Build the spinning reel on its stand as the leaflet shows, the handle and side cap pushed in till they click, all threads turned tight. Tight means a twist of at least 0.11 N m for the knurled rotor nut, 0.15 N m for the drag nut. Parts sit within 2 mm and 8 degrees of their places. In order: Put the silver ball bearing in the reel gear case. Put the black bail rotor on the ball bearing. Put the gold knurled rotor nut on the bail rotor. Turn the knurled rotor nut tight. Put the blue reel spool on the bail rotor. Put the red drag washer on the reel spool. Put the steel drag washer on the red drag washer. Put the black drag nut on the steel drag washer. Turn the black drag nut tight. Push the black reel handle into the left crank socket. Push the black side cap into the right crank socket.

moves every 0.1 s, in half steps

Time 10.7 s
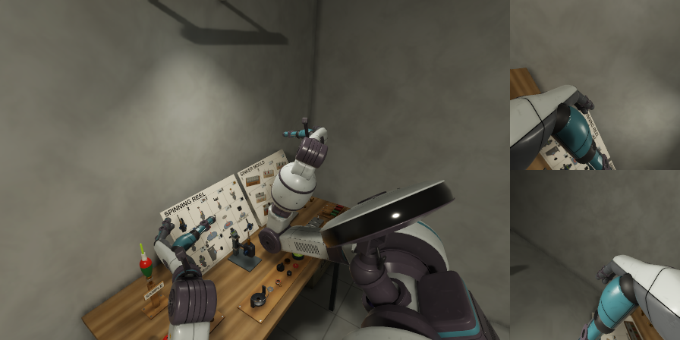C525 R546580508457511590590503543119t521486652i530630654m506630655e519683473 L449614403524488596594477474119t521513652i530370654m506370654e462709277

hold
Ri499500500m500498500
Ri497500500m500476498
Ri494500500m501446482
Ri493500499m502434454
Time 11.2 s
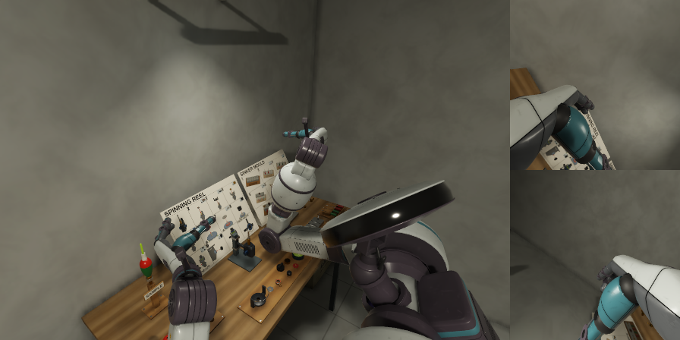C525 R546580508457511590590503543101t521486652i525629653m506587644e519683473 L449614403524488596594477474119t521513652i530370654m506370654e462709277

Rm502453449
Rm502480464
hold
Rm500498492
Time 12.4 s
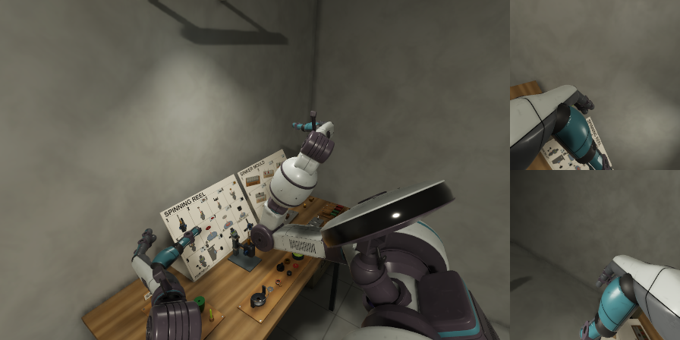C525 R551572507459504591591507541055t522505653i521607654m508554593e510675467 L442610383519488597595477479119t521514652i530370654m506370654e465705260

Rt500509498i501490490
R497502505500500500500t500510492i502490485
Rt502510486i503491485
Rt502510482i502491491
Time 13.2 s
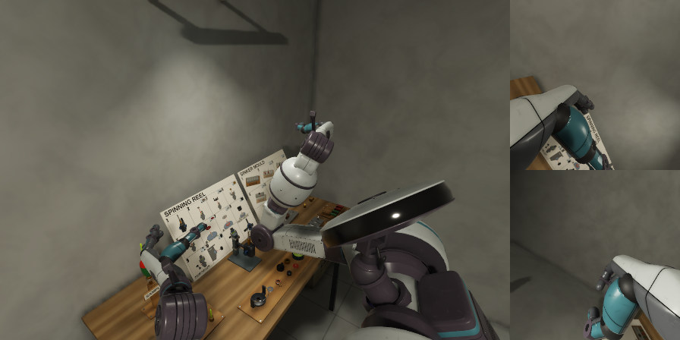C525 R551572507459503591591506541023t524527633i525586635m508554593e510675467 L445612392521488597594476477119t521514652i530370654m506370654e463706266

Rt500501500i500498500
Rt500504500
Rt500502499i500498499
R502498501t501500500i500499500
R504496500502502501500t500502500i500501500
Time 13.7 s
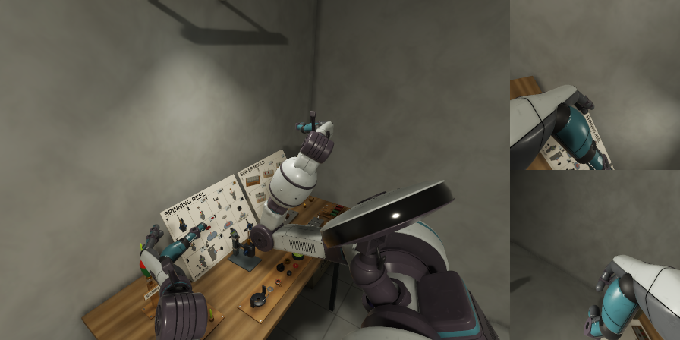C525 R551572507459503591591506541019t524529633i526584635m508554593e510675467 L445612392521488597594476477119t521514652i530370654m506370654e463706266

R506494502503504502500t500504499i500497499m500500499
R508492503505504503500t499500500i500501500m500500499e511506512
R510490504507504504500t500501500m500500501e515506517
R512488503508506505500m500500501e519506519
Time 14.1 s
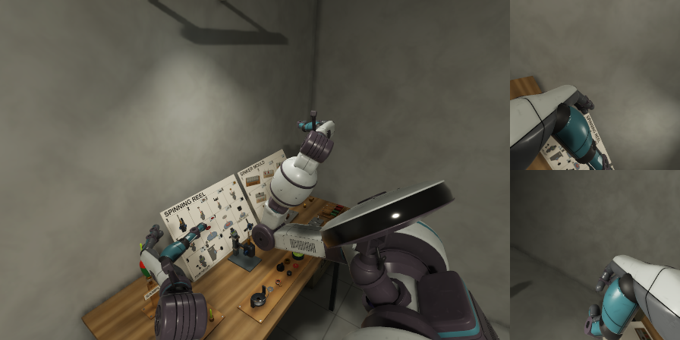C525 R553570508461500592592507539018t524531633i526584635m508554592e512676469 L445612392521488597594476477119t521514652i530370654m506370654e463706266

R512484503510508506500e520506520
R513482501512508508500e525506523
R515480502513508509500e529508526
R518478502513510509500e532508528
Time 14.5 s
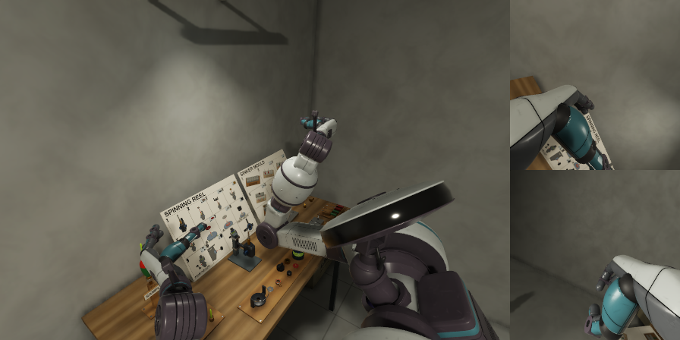C525 R556566508467491594594509534017t524532633i525585635m508554593e517677474 L445612392521488597594476477119t521514652i530370654m506370654e463706266

R519474503516510508500e537508531
R519472500518510509500e540508535
R519472500521510511500e544510535
R518470497523510512500e546510536
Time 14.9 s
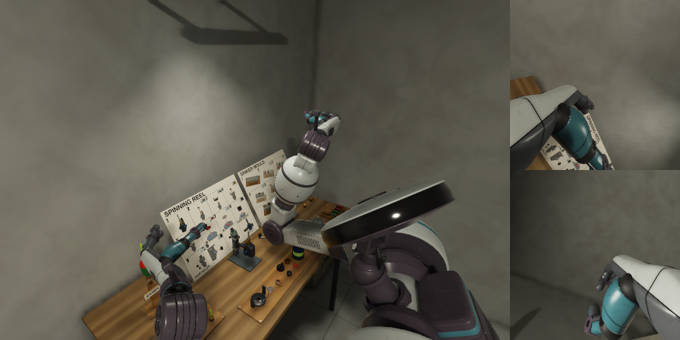C525 R560560508475477594595512528017t524532633i525585635m508554593e524678481 L445612392521488597594476477119t521514652i530370654m506370654e463706266

R519466496524508511500e549510538
R519464493527508510500e555504537
R518462490528508508500e560506540
R514462490530508509500e564506541
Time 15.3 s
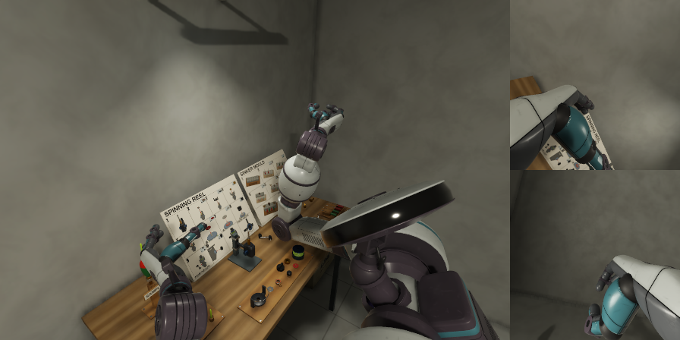C525 R564552507483460590596514525017t524532633i525585635m508554593e535679488 L445612392521488597594477477119t521514652i530370654m506370654e463706266

R513460487532506509500e567504540
R510460485534504510500e571502541
R508460484535502508500e575500538
R505458482536502507500e580498539
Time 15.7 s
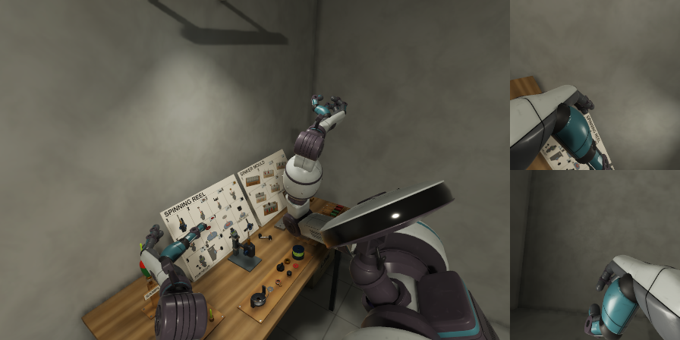C525 R567543504490440579596516525017t524532633i525585635m508554593e548679496 L445612392521488597594476477119t521514652i530370654m506370654e463706266

R502458478538500503500e582496538
R497460475540496504500e585492538
R493462474539494501500e587488534
R501500503502500501500
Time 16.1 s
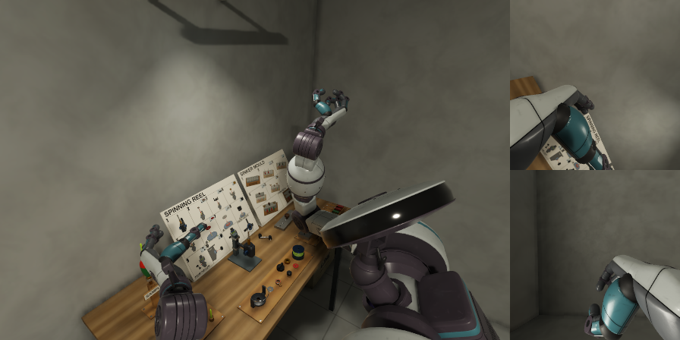C525 R568538501491429570595514526017t524532633i525585635m508554593e557679501 L445612391521488597594476477119t521514652i530370654m506370654e463706266

hold
R501500503
hold
hold
R501500503 L502498501
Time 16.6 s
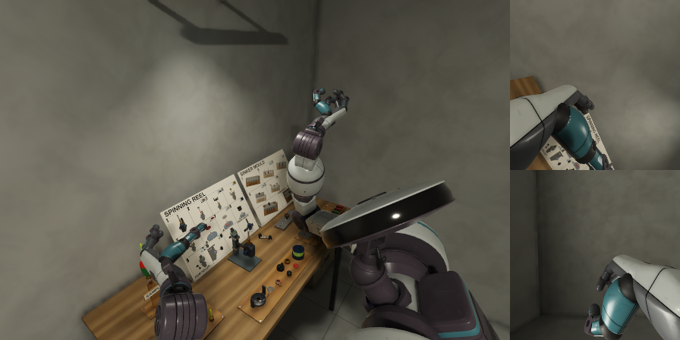C525 R568537501491428569595514527017t524532633i525585635m508554593e557679501 L445612391521488597594476477119t521514652i530370654m506370654e463706266

R503492502e480496487 L502488501e504498512
R504476500e463488476 L502474501e508490521
R504462498e458476469 L501460498e510478525
R502450497e461464472 L501450498e507466523
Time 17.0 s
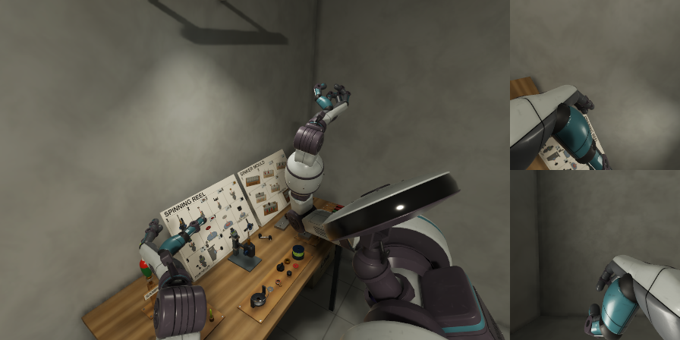C525 R568532501491428569595514527017t524532633i525585635m508554593e551676497 L445606392521488597594477476119t521514652i530370654m506370654e464704269

R504442498e461452475 L501440498e501458524
R503446499e471454479 L500446500e503458518
R500452500e477458480 L500450500e505460515
R500456500e483462482 L499456502500500500500e507462512
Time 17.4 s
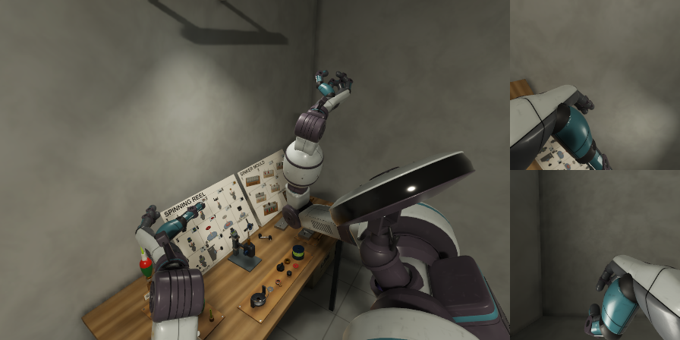C525 R569521500491428569595514526017t524532633i525585635m508554593e545667492 L446595391521488597594477476119t521514652i530370654m506370654e464696273

R500454500e485460483 L500454500e505462510
R500456500e486460484 L500456500e506462509
R500456500e486460484 L500454500e506462509
R500456500e486460484 L500454500e505460510
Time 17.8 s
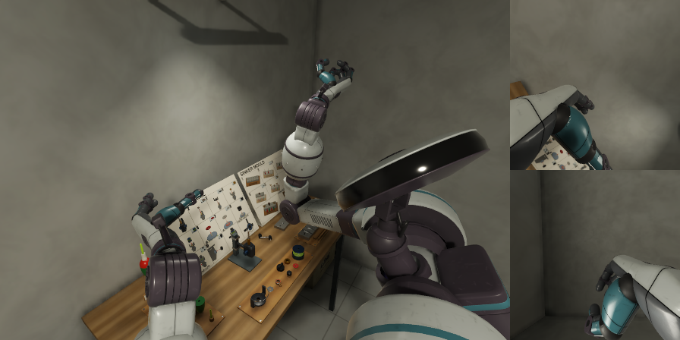C525 R569512500491428569595514527017t524532633i525585635m508554593e542659489 L445586391521488597594477476119t521514652i530370654m506370654e465688276

R500458500e487462482 L500458500e506462509
R500458500e486462481 L500458500e508464510
R499456502e484462480 L498458499e508464510
R497460501e483464478 L497460501e510466511
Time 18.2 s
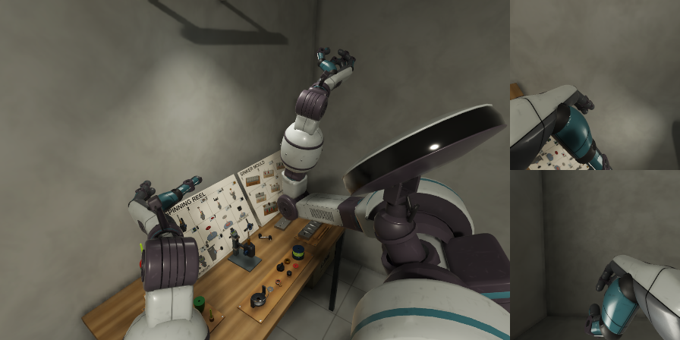C525 R569503501491428569595514526017t524532633i525585635m508554593e539651485 L445577391521488597594477476119t521514652i530370654m506370654e467680278

R496470502e490476475 L497474501e517474506
R494484501e490490475 L499486502e519486507
R496496502e492500483 L499500502e513500506
hold
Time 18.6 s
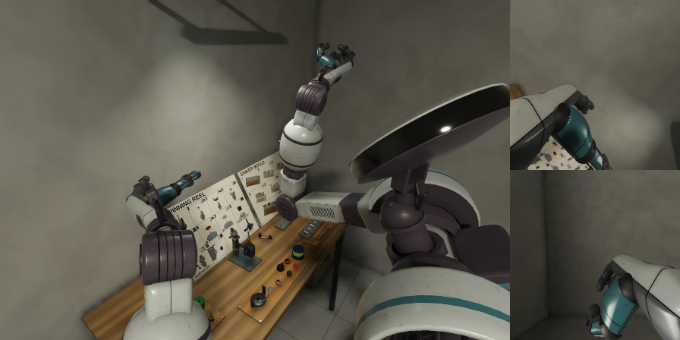C525 R568500501491428569595513527017t524532633i525585635m508554593e537648481 L445575392521488597594477476119t521514652i530370654m506370654e470677279

hold
hold
hold
hold
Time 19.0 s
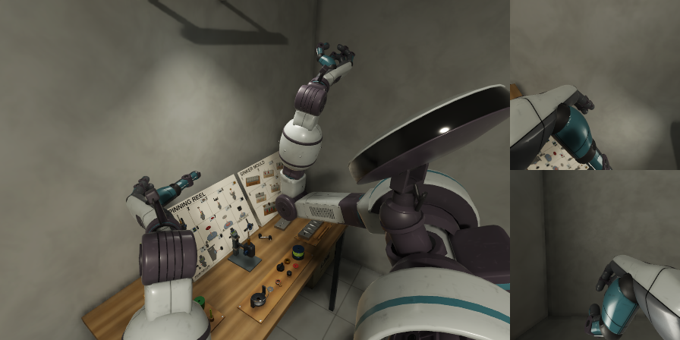C525 R568500501491428569595514527017t524532633i525585635m508554593e537648481 L445575392521488597594477476119t521514652i530370654m506370654e470677279

R500500500 B499498500
B498495498
B497490497
B496486495
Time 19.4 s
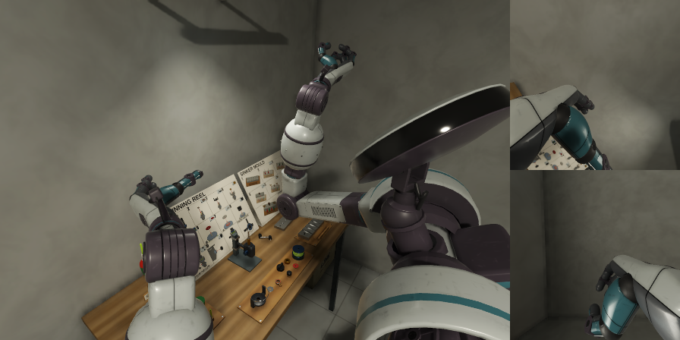C525 R570500502491428569596514526017t524532633i525585635m508554593e539648482 L447575394522488597594477476119t521514652i530370654m506370654e471677281

B495481494
B494478492
B493474491
B491472489
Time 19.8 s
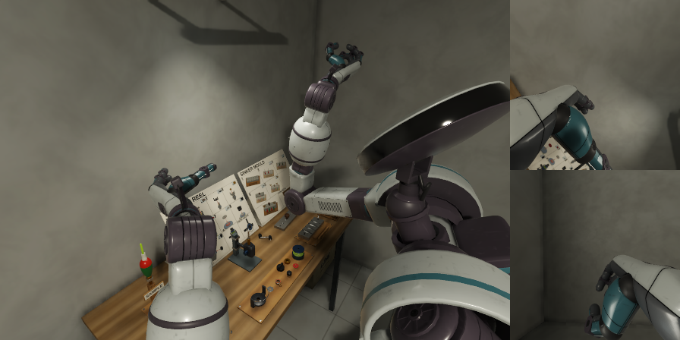C525 R580500511493428569596514524017t524532633i525585635m508554593e547648490 L454575405524488596594477474119t521514652i530370654m506370654e475677290

L502498501 B490469489
B490466488
B489463487
B488461486
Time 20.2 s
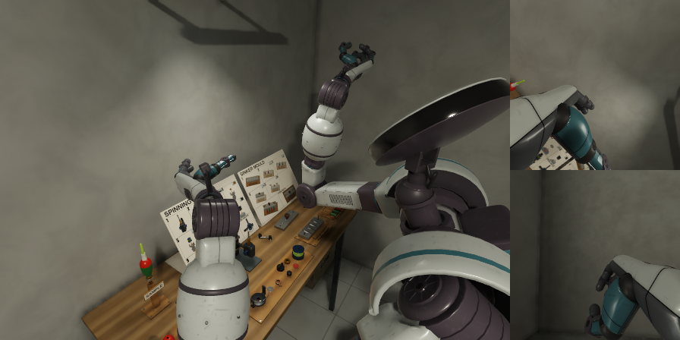C525 R596500522495428570597514520017t524532633i525585635m508554593e562648503 L467575421527488595593477470119t521514652i530370654m506370654e483677305

B488460486
B488459486
B488459485
B487459485
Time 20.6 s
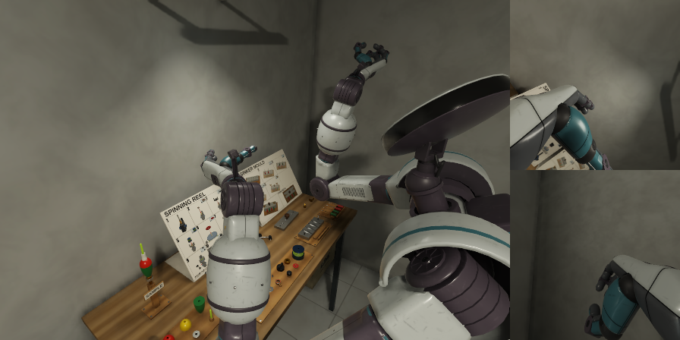C525 R615500535498428570598514516017t524532633i525585635m508554593e580648517 L482575440531488594591477467119t521514652i530370654m506370654e493677323

B487459485
B488459485
B488460486
B489462487
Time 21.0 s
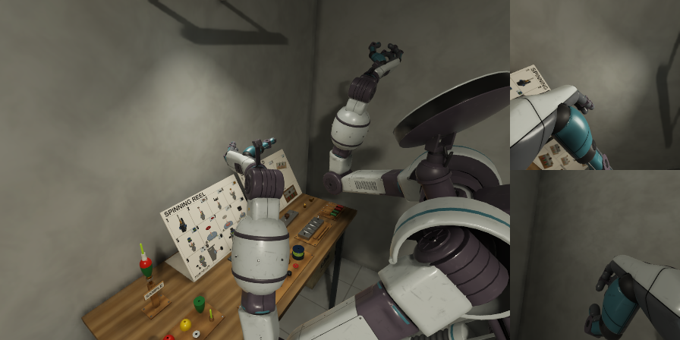C525 R634500548501428570598514513017t524532633i525585635m508554593e598648530 L497575457535488593590477463119t521514652i530370654m506370654e504677340

B489465487
B490467488
B491470489
B492472490
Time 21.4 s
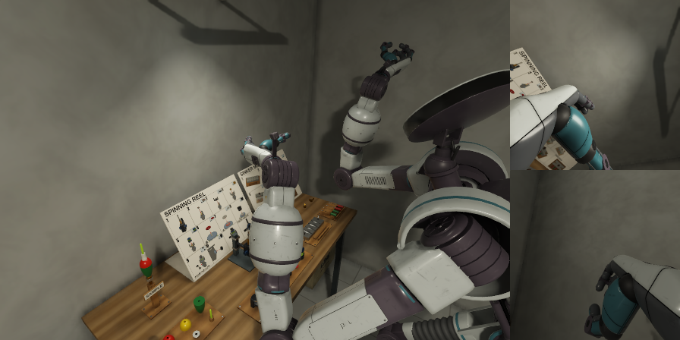C525 R650500556503428570599514509017t524532633i525585635m508554593e614648541 L510574471538488592589477460119t521514652i530370654m506370654e514677354

B493476491
B494479493
B495483494
B496487495
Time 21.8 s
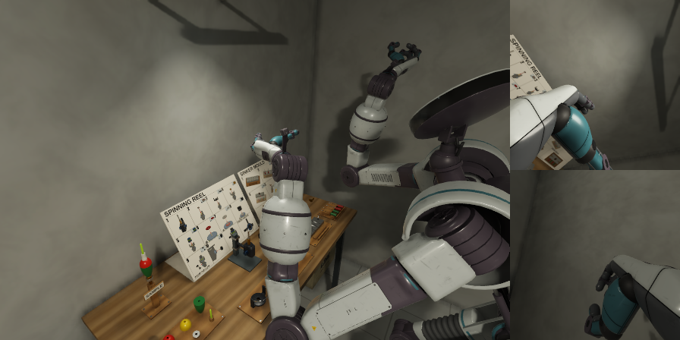C525 R660500562505428569599514507017t524532633i525585635m508554593e625648548 L519575479540488591588477458119t521514652i530370654m506370654e520677363

B497492497
B499496499
hold
hold
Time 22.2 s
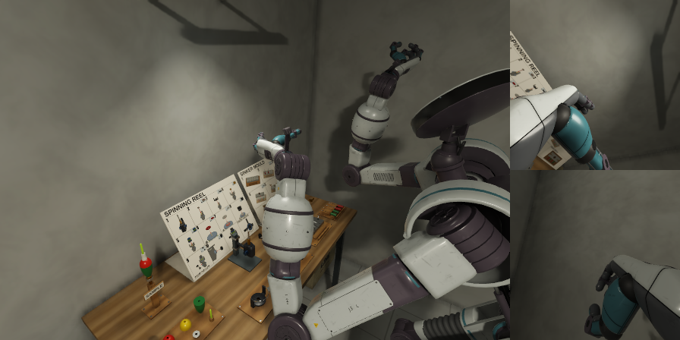C525 R662500563505428569599514507017t524532633i525585635m508554593e628648549 L520575480540488591588477458119t521514652i530370654m506370654e522677365

hold
hold
hold
R493494493503500499500 L493498488
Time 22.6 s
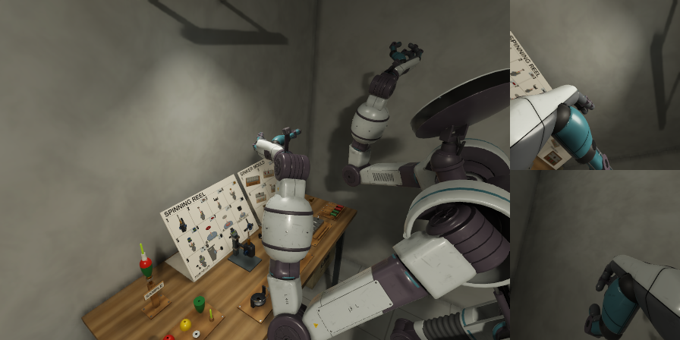C525 R662500563505428569599514507017t524532633i525585635m508554593e627648549 L520574480540488591588477458119t521514652i530370654m506370654e521677365

R477486483507498497500 L481498474500498500500
R456472465514496493500 L464494449500496500500
R440460450520496491500 L454492428500494500500
R428454438524496489500 L446488411500492500500
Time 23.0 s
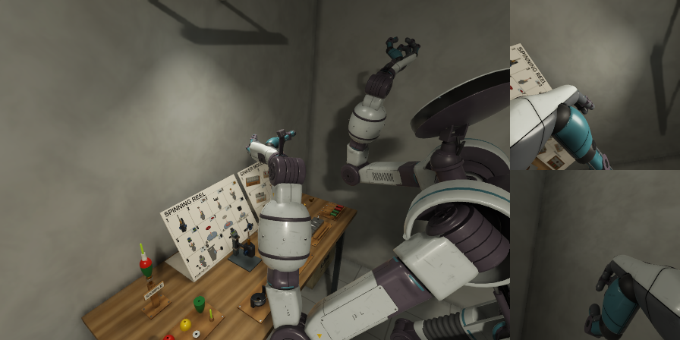C525 R653494555501421562599509510017t524532633i525585635m508554593e626646549 L513573469537488592589477461119t521514652i530370654m506370654e521676357

R423454432525494487500 L444488402500492500500
R422460429526492486500 L444490398500490500500
R421462426527492487500e493482503 L450492397500490500500
R423466424527492487500 L455492395500490500500
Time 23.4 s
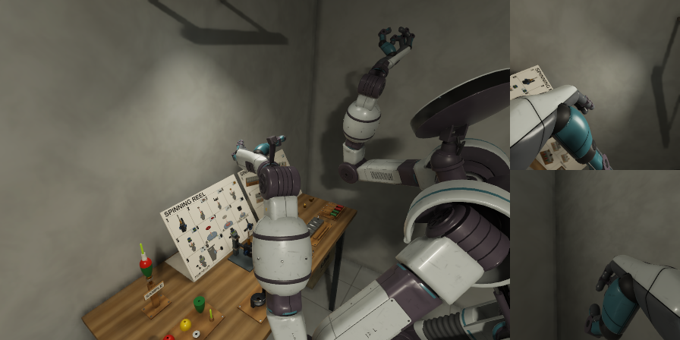C525 R636485539491412547599498516017t524532633i525585635m508554593e622642549 L502571448531488594591476467119t521514652i530370654m506370654e523675340

R422470422527492487500 L459492393500488500500
R423476420529492485500 L460494391500488500500
R421478419529492485500 L466496390500488500500e530508438
R422484417529492485500 L471496389500486500500e532512447
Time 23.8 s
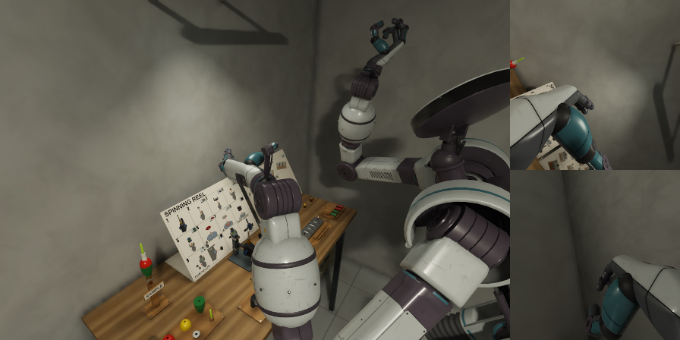C525 R620479522480406529597486519017t524532633i525585635m508554593e619639548 L494570426523488597594476475119t521514652i530370654m506370654e529676325

R422488417526492486500 L476498390500486500500
R425492417526492486500e493484503 L480498387499486502500
R425496414527492484500 L483498385500484500500
R426502412527492484500 L488500385500484500500
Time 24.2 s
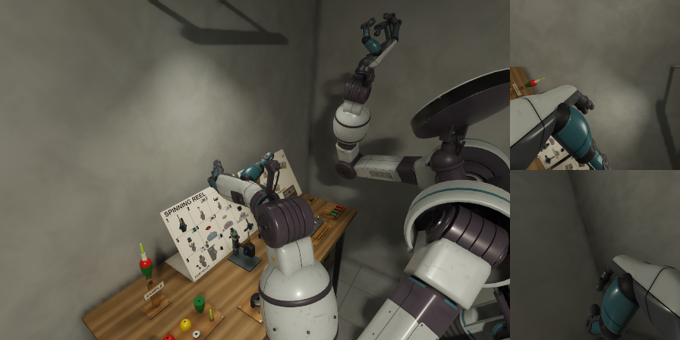C525 R604478504470405511594473520017t524532633i525585635m508554593e616635548 L490570403512488599596476486119t521514652i530370654m506370654e536678316

R428506412527492484500 L492502386500484500500
R428510412527492484500e494486501 L495504385500484500500e535520479
R428516412527492484500e498484503 L499504386500482500500e534520484
R430520413527492484500 L506504387500482500500e531518484
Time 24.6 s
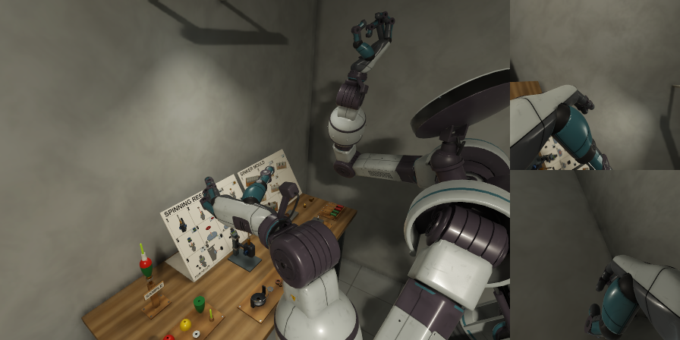C525 R590480485461408493590460520017t524532633i525585635m508554593e614633547 L489570380500488599597477497119t521514652i530370654m506370654e544682311

R432524414527490484500 L510506388500482500500e531516482
R436528419527492484500 L512508392500484500500e529514485
R442528427524494485500 L511506400500484500500e524512489
R459522445518496487500 L509504427500488500500
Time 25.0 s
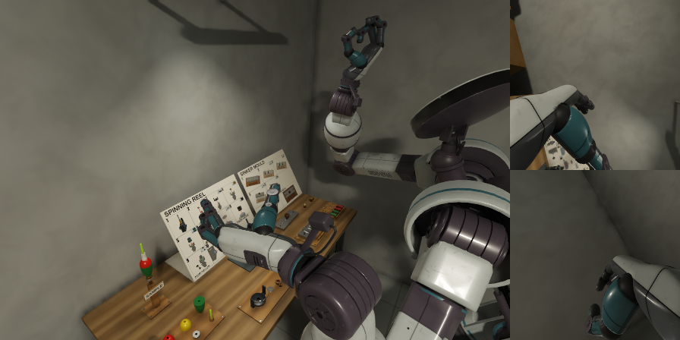C525 R577486468453415476584449516017t524532633i525585635m508554593e612630547 L491571358488487598597476509119t521514652i530370654m506370654e550685307

R475516465512496493500 L507504455499492502500
R488508485 L503502481
R495504497504498498500
hold
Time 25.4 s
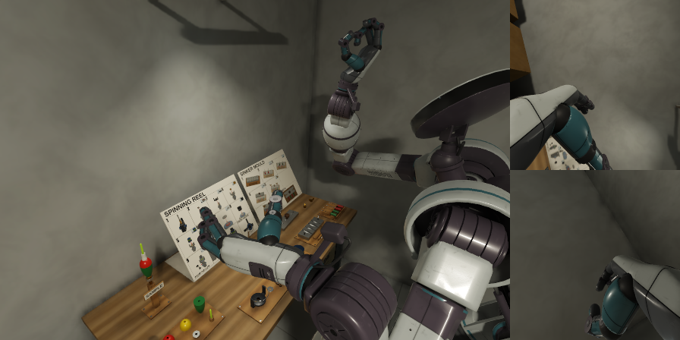C525 R574487464451417472583446516017t524532633i525585635m508554593e611630546 L491572354486488598597477511119t521514652i530370654m506370654e551686307

hold
hold
R499500497
R495502492501500498500
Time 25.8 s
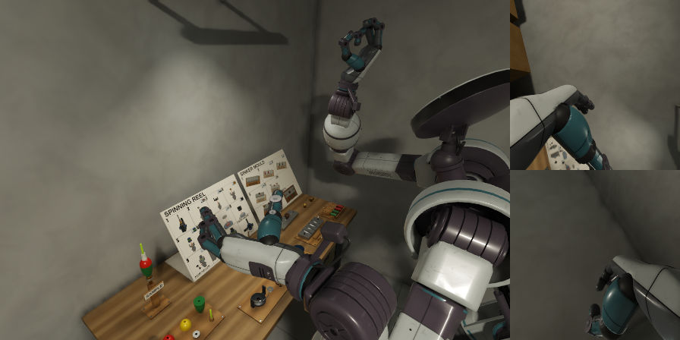C525 R575487464451417472583446516017t524532633i525585635m508554593e611630547 L491572354486488598597477511119t521514652i530370654m506370654e551685307

R489508481508496495500
R480514464514494493500e498498499
R471522448519490489500e495498497
R462532433525488483500e492500495
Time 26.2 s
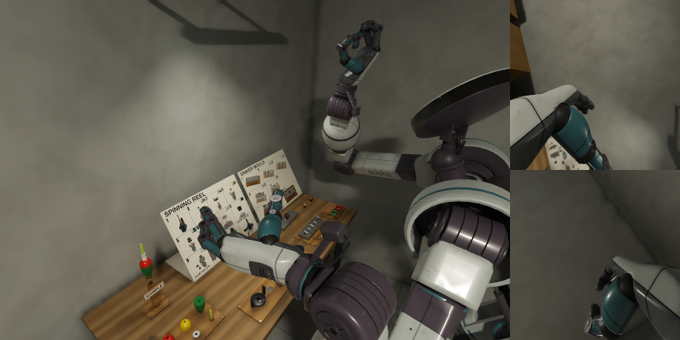C525 R570491455448424461578439514017t524532633i525585635m508554593e611629546 L492572354486488598597477511119t521514652i530370654m506370654e551685307

R454544420530486479500e492498497
R447556412535484475500e492496497
R441570403539482468500e494494498
R437582398543482463500e494492498
